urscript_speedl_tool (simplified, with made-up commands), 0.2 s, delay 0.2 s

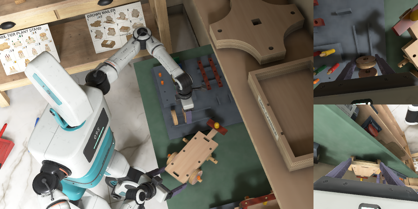R -116 1530 687, 51 65 56, -74 0 68, 110. L -43 1540 1018, 0 100 1, 21 1 -98, 74. Base. Camera 1587, -10 81 57, 99 12 0

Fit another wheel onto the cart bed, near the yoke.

right: speedl(in_tool([0.000, 0.000, 0.000, 0.00, 0.00, 0.00]), a=5)
right: rq_move(56)
left: speedl(in_tool([0.014, 0.031, -0.112, 0.00, 0.01, 0.17]), a=5)
left: rq_move(129)
set_base([0.000, 0.000, 0.00])
